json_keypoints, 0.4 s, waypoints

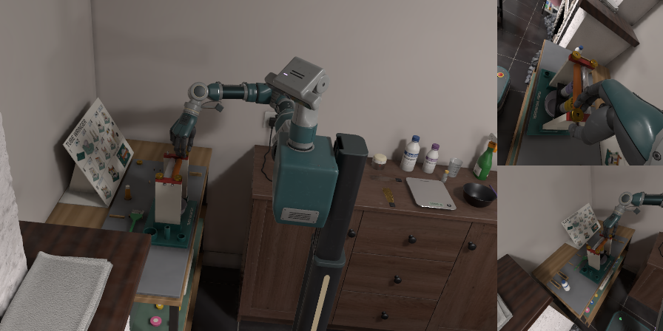R 421 -341 260, -2 -1 -100, 38 92 -2, 30, tips 15 25 124, 24 69 125, 6 70 126, -10 42 64, -22 40 58. Base. Camera 209 1233 1194, -1 -85 -52, -99 -5 10
{"arm": {"points": [423.1, -339.3, 379.6, 411.3, -363.9, 260.1, 430.3, -317.9, 259.1], "thumb": [15.4, 24.7, 124.5], "index": [23.6, 69.3, 125.4], "middle": [6.3, 69.6, 125.7], "ring": [-10.3, 41.6, 64.3], "little": [-22.1, 40.5, 58.3]}, "base": [0.0, 0.0, 0.000]}

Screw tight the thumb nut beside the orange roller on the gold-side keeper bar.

{"arm": {"points": [422.9, -338.2, 379.9, 433.2, -360.9, 259.9, 409.4, -317.6, 259.9], "thumb": [15.6, 25.4, 124.5], "index": [23.5, 67.8, 125.4], "middle": [6.3, 69.4, 125.7], "ring": [-10.4, 41.6, 64.5], "little": [-21.0, 39.5, 59.2]}, "base": [-0.3, -0.5, 0.001]}
